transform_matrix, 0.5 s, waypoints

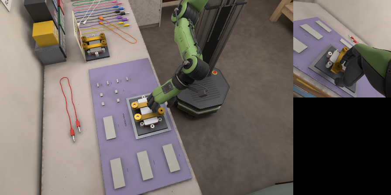R 477 -564 76, -1 -3 -100, 7 -100 3, 46, tips 15 16 124, 21 78 126, 4 76 125, -13 77 122. Base. Camera 789 -711 728, -49 13 -86, 25 97 1
matrix: 0.998 0.068 -0.010 0.477 0.068 -0.997 -0.029 -0.564 -0.012 0.029 -1.000 0.076; gripper: 0.046; thumb: 0.015 0.016 0.124; index: 0.021 0.078 0.126; middle: 0.004 0.076 0.125; ring: -0.013 0.077 0.122
base: 0.000 0.000 0.000

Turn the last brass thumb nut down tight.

matrix: 0.997 0.073 0.031 0.524 0.071 -0.996 0.055 -0.546 0.035 -0.053 -0.998 0.077; index: 0.021 0.077 0.126; middle: 0.004 0.077 0.125; ring: -0.013 0.078 0.122
